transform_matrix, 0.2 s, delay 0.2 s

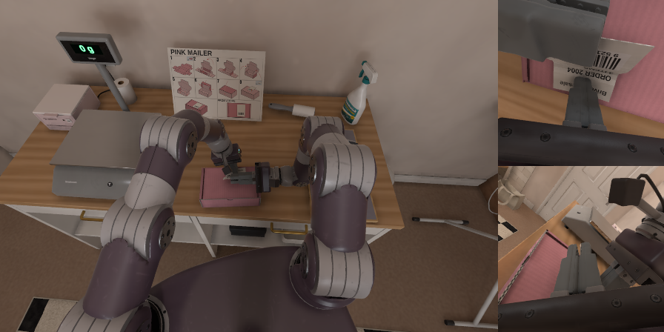R 448 -89 958, 26 96 -7, 59 -10 81, 4. L 516 -105 908, -6 -25 -97, 24 94 -25, 0. Base. Camera 38 -25 1674, 52 -15 -84, -27 -96 0
right matrix: -0.770 0.585 0.256 0.448 0.247 -0.096 0.964 -0.089 0.589 0.805 -0.071 0.958; gripper: 0.004
left matrix: -0.970 0.235 -0.060 0.516 0.243 0.939 -0.245 -0.105 -0.001 -0.252 -0.968 0.908; gripper: 0.000
base: 0.000 0.000 0.000

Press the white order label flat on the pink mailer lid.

right matrix: -0.771 0.584 0.255 0.447 0.241 -0.104 0.965 -0.089 0.590 0.805 -0.061 0.960; gripper: 0.018
left matrix: -0.970 0.236 -0.051 0.518 0.241 0.939 -0.244 -0.105 -0.010 -0.249 -0.968 0.902
